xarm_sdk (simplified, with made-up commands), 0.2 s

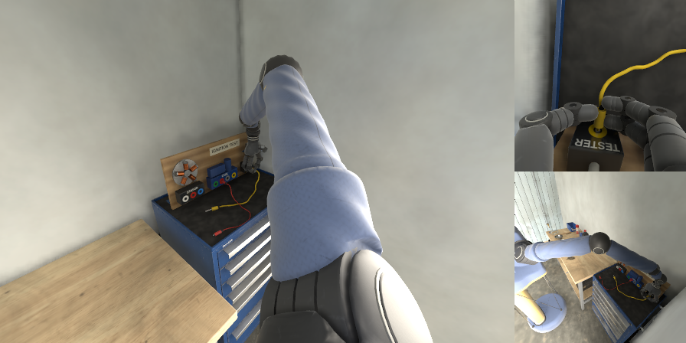R 595 -1062 48, 0 -1 -100, 16 99 -1, 5, tips 0 -14 157, 15 11 160, -15 15 160. Base. Head -64 27. Camera 91 -91 604, 39 -80 -46, -90 -44 0
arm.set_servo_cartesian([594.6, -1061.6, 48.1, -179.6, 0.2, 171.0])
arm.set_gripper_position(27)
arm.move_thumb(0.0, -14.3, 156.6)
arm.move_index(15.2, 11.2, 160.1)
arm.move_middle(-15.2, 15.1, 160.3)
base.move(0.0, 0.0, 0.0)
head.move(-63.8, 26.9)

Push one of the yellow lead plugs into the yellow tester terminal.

arm.set_servo_cartesian([611.5, -1064.8, 47.7, -179.6, 0.2, 171.3])
arm.set_gripper_position(0)
arm.move_thumb(0.0, 3.2, 145.4)
arm.move_index(15.2, -6.0, 149.8)
arm.move_middle(-15.2, -2.8, 150.2)
base.move(0.2, -0.1, 0.0)
